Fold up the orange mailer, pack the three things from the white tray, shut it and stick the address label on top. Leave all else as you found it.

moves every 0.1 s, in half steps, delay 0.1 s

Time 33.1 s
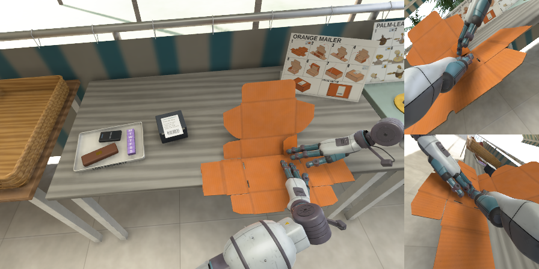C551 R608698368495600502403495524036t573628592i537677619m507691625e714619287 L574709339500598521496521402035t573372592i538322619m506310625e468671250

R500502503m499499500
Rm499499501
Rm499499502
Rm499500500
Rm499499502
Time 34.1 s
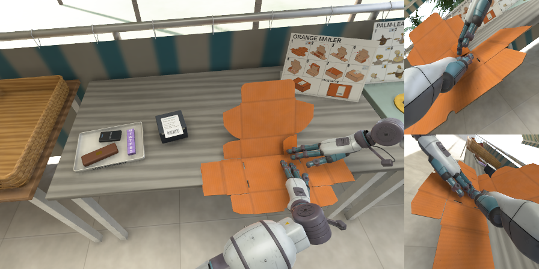C551 R608698368495600502403494524035t573628592i537677619m506690626e714619287 L574709339500598521496521402036t573372592i538322619m506310626e468672250

R502502503
R522492506499488498500 Lm500517516
R548478511498472497500
R565474524499466496500m500500499
R571480534498464494500
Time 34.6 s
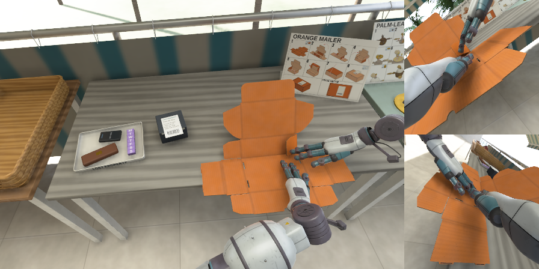C551 R615694369496600501401496510035t573628592i537677619m506690626e715616288 L574709339500598521496521402035t573372592i538322619m506311626e468671250

R570484550498464494500m501500500
R567484560498466491500e475486546
R569480528
R572474483498502497500
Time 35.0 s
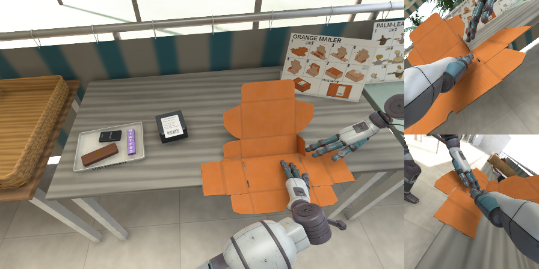C551 R630690379500600501401500485035t573628592i537677619m506690625e712613293 L574709339500598521496521402035t573372592i538322619m506310626e468672250

R564466452502512499500 L499506496
R542456446506512501500 L502490496
R506446455511506502500 L500474497
R471442464515500504500 L498464497487500500500m501512511
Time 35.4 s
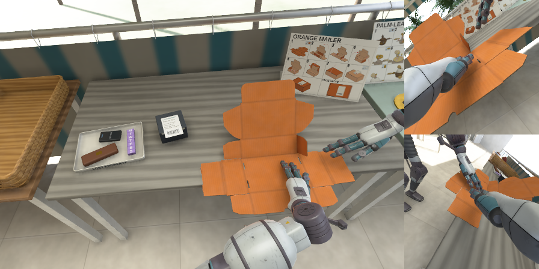C551 R642682370500600504400501493035t573628592i537677619m507690626e725604280 L574707338500598519496519402033t573372592i538322619m506316632e468671252

R439452476514498502500e512478489 L487464482492506499500m501511509e478486511
R422468486513498500500 L475470464496514498500m501505504e446474495
R408488497508498501500 L458484441499524498500m500491492
R401506504506498501500 L444498425502532499500m499487489
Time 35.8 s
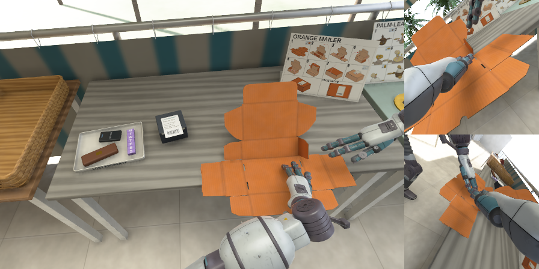C551 R628673366499599515400501491035t573628592i537677619m507690626e724604281 L571700333502599516489516402027t573372592i538322619m507328642e458666250

R399512508504498502500 L438506417503536498500m499488489
R397514510504500502500 L438506417503536498500m500492491e377412442
R399514508504500502500 L437506420503536498500e383402447
R399514508504500502500 L438506424503536498500m500497497e393396450
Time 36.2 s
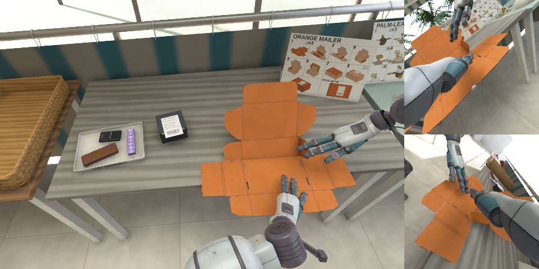C551 R605675368499598517400500491035t573628592i537677619m507690626e714612292 L557700315507598519464520409034t572372592i538322619m506312628e432649237

R399516508506500501500 L441510424503536498500e402394453
R400514507 L442508429505538496500
R432510503 L444518435502538496500
R474504502 L447526442502536496500
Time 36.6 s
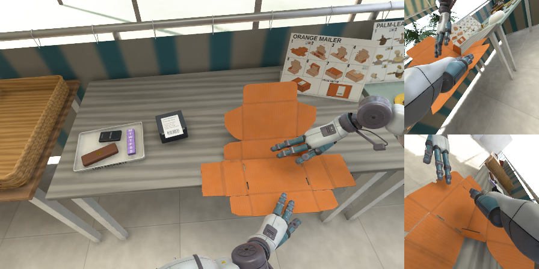C551 R584678370499598520400500491035t573628592i537677619m507690626e702620301 L545702299514597520440524424035t572372592i538322619m506310626e414627228

L458546454504528495500
L472566466502520493500
R502500499 L484584482501512494500
L495596496502504496500
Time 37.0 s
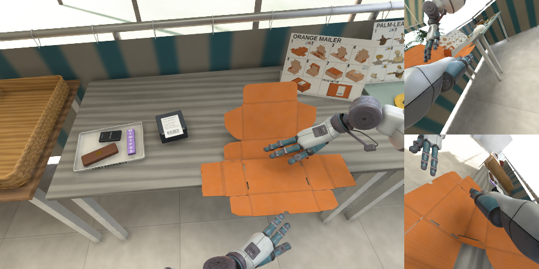C551 R583678370498598520400500491035t573628592i537677619m507690626e702620301 L537713291521596520428529437035t572372592i538322619m506310626e411621222

L500570500
L502528499502498499500
L500502500
hold
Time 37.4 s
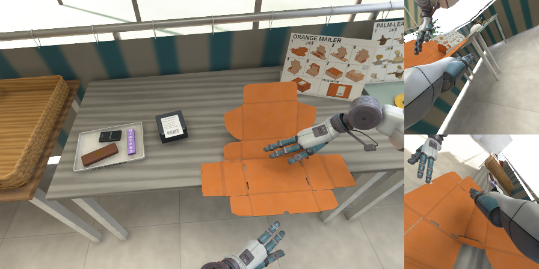C551 R583678370498598520400500491035t573628592i537677619m507690626e702620301 L537724291523595521428531437035t572372592i538322619m506310626e414628218

hold
hold
hold
R499500498
hold
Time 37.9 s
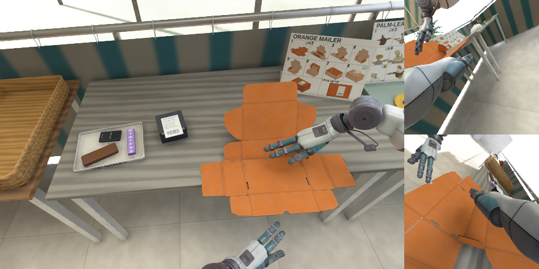C551 R583678370498598520400500491035t573628592i537677619m507690626e702620301 L537724291523595521429531437035t572372592i538322619m506310626e414628218

hold
hold
Rt502499501i500499502
Rt519483510i498491511m500494506
Rt527450532i496477522m499482516
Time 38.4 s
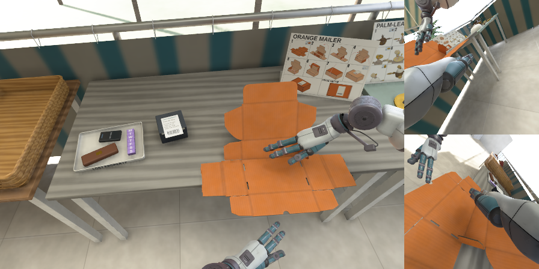C551 R583678370498598520400500491038t579623595i537674623m507688627e702620301 L537724290523595521429531437035t572372592i538322619m506310626e414628218

Rt506416550i494468525m499464523
Rt457395551i495470520m499456519
Rt430410529m500465512
Rt446447508i499485507m500479505
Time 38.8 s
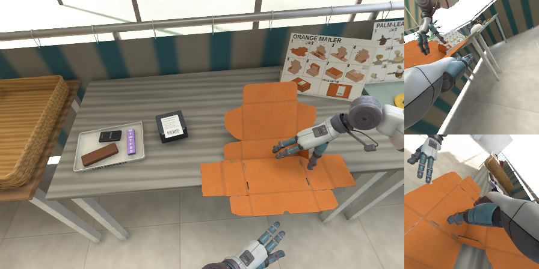C551 R583678370498598520400500491107t555512655i530639650m506640653e702620301 L537724290523595521429531437035t572372592i538322619m506310626e414628218

Rt474474497m500490502
Rt487490497
R499510496t491502500i500497501m500496500
R499536488501502502500t494504501i500495501m500495500e504508492
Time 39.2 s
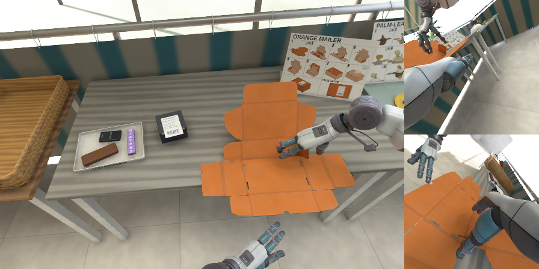C551 R583679369498598520400500491119t523489653i530628654m506630655e702620301 L537724291523595521429531437035t572372592i538322619m506310626e414628218

R498558481t498504501i500495501
R498564481502504499500i500498500m500496500
R498558484m500497500 L499498508
R499550488500502500500i500505498 L496496525
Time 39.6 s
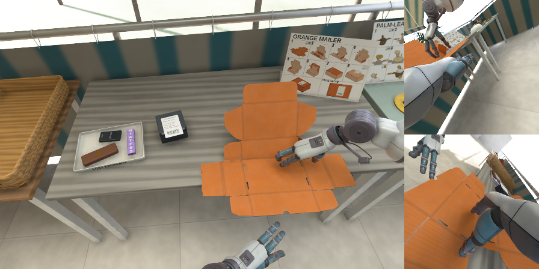C551 R582692366499598521400500493108t522492654i530618657m506624655e702625298 L537724291523595521429531437035t572372592i538322619m506310626e414628218

R501536494 L494490542
R502520499 L491480554497498500500
Rt500503501i501507499m500499500 L493464550e487474550
R500516500t501513502i501500500m500495500 L498436527498496501500e481460534
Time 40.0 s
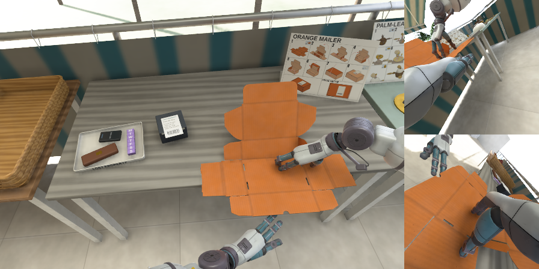C551 R582694365497598521400498494108t521493654i528619657m506623655e702626297 L536719301523595520429531436035t572372592i538322619m507311627e413625227

Rt501523503i501492501m500492500 L501414514498494504500m499499498e478456521
Rt501525503i501489502m500492500 L501406524493492508500m499498498e481456532
Rt502520502m500496500 L499412546490492510500e487464550
Rt503510500i502493501m500501500 L499426566487494512500e498476564
